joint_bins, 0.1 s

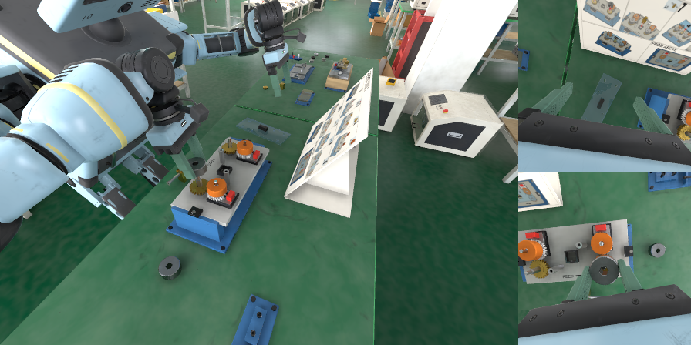R joints 131 40 -80 131 -89 96 83, 414 -134 177, 26 2 -96, 13 -99 1, 46. L joints 107 63 -51 121 -97 106 53, 481 321 195, 31 0 -95, 1 -100 0, 110. Torso joints 347. Base. Camera 683 -446 533, -25 68 -69, 93 36 2

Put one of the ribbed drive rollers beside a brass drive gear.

127 128 127 128 126 127 129 74 128 128 128 128 128 128 128 255 128 128 128 128
